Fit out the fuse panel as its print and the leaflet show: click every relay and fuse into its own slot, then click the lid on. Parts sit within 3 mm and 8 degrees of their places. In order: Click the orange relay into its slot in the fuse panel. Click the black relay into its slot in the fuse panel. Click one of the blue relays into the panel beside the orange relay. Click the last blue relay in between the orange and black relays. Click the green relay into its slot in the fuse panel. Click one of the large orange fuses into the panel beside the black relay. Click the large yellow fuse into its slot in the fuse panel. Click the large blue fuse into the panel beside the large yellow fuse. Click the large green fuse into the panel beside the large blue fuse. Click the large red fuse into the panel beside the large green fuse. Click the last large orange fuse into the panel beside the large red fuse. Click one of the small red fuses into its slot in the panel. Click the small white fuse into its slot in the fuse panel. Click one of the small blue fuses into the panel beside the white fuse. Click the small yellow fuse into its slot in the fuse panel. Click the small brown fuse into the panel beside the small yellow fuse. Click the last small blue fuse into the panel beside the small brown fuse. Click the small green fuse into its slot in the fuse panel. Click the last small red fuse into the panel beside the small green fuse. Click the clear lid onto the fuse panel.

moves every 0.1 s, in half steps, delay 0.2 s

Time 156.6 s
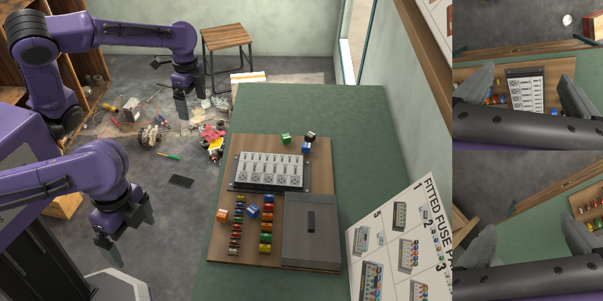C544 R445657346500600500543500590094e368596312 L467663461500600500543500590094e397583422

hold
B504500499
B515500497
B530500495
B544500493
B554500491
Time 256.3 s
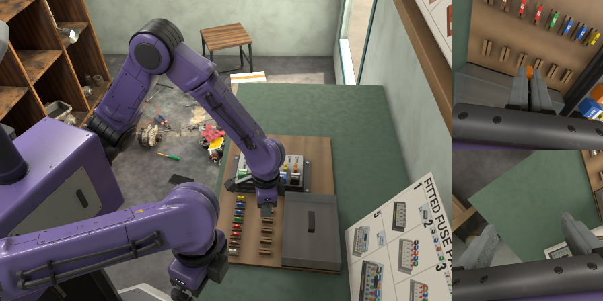C544 R482657320500600500548500588094e404596291 L514705397500600500493500600008e461590417

L485476565502450501500
L482482568500450500500
L484488569500452500500
L481492570500452500500
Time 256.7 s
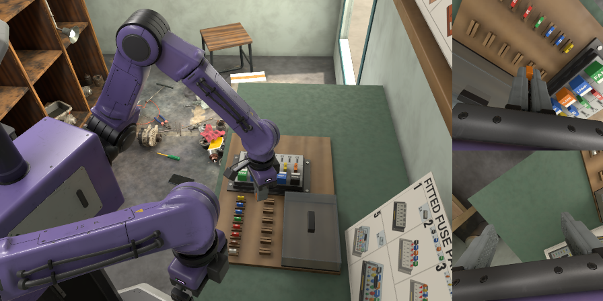C544 R482657320500600500548500588094e404596291 L512700408500600500465500594008e455585419

L483496571502452501500
L483498571502452501500
L484500569500452500500
L484500569500452500500
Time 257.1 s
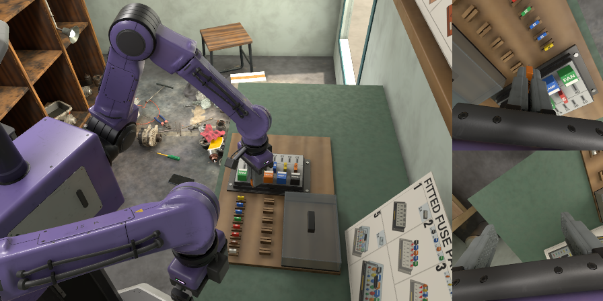C544 R482657320500600500548500588094e404596291 L509699418500600500443500582008e451583421

L483500571500452500500
L481500570502452501500e494498515
L481502570502452501500e496498516
L482506568502452501500e501502513
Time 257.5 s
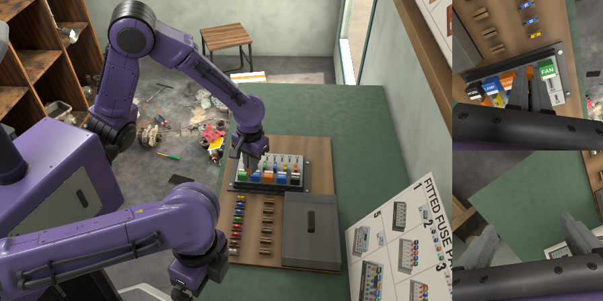C544 R482657320500600500548500588094e404596291 L506699432500600499420500560008e449583423

L484512569500452500500e509504510
L485522561500452500500e518508510
L487538551500454500500
L492548534502464501500
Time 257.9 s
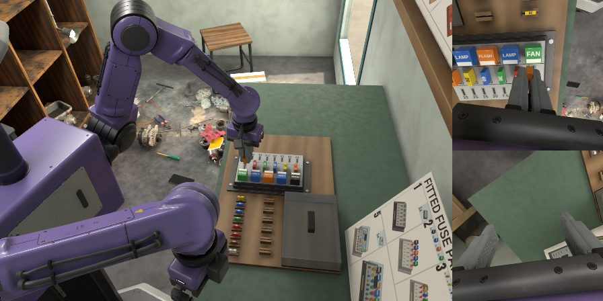C544 R482657320500600500548500588094e404596291 L503700443500600500406500535008e449583426

L495550517
L499542506
L500528500501498498500
L500516500
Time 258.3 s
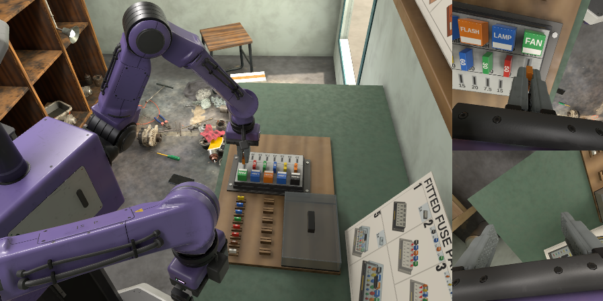C544 R482657320500600500548500588094e404596291 L502708449499600500401499517008e455586427

L498512499
L498512499
L500514500
L500512500
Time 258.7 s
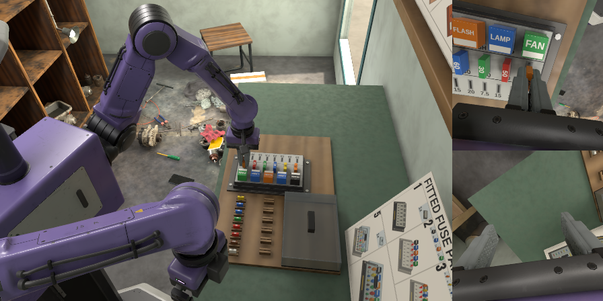C544 R482657320500600500548500588094e404596291 L502711449500600500401500516008e458587428

hold
hold
hold
hold
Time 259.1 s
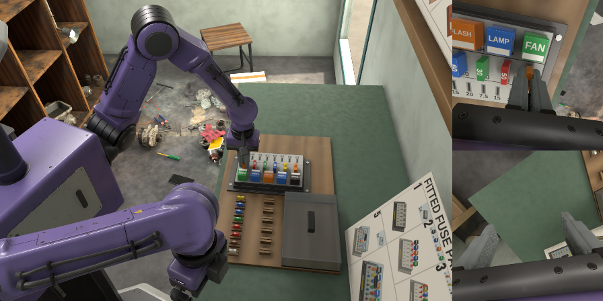C544 R482657320500600500548500588094e404596291 L502712449500600500401500517008e459588429

L500510500
L500518500
L500524500
L499528502
L499526502
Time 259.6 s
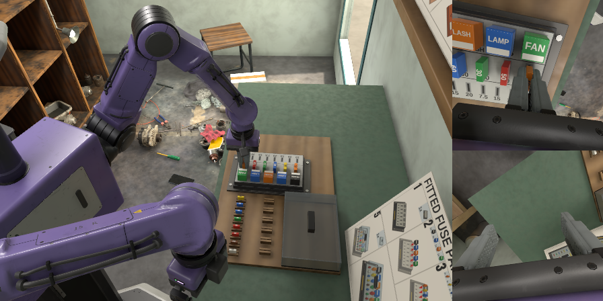C544 R482657320500600500548500588094e404596291 L502713449501600500401501517008e459588429

hold
hold
hold
L499508502
L499498502
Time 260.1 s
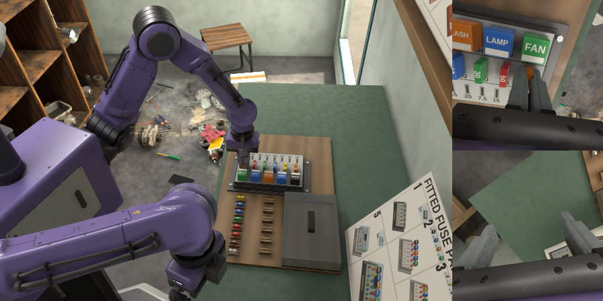C544 R482657320500600500548500588094e404596291 L502714449501600500401501517008e460589430

L499496502
hold
hold
hold
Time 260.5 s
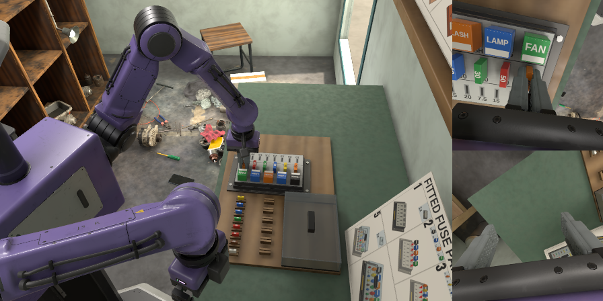C544 R482657320500600500548500588094e404596291 L502714449500600500401500517008e459589429

hold
L499496502500500500510
L499496502500500500507
hold
hold
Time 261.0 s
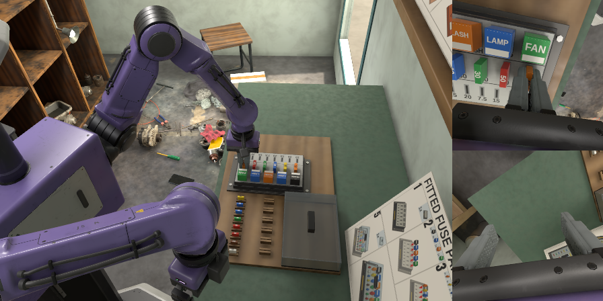C544 R482657320500600500548500588094e404596291 L502714449500600500401500517017e459589430

L501496498
L501478498
L500458496500504500500
L497456481500516500500
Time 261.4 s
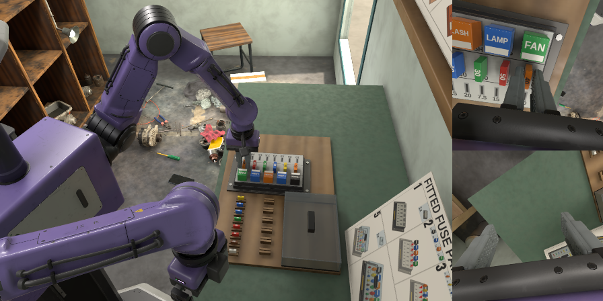C544 R482657320500600500548500588094e404596291 L502713449500600500401500517015e459588429

L492468462500532500500
L490484446500542500500
L491494440500546500500
L491500440500548500500
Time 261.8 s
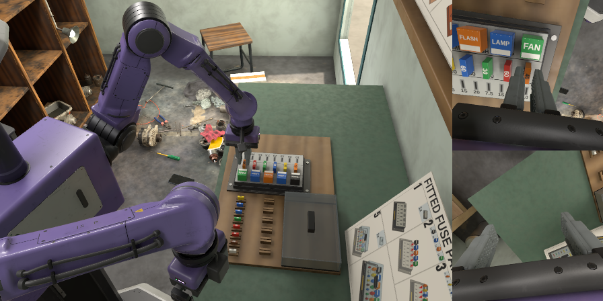C544 R482657320500600500548500588094e404596291 L501707446500600500403500524015e454585427

L491500440500548500500
L490500437500548500500
L490500437500548500500
L490500437499548502500
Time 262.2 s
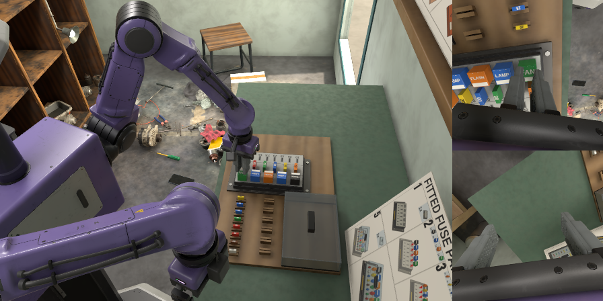C544 R482657320500600500548500588094e404596291 L500706436500600500413500550015e451584425

L491500440499546502500
L491500440499546502500
L491500440500546500500
L490502437500548500500
